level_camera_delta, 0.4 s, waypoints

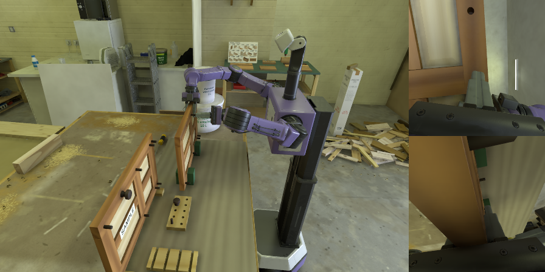R -76 582 1208, -4 93 -38, 99 -1 -11, 28. L -34 549 1137, -99 -7 -13, 3 -97 25, 0. Base. Camera 866, 0 51 86, 100 0 0

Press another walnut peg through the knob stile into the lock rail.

R501513498499498500490 L508501497500499499500 B500500500
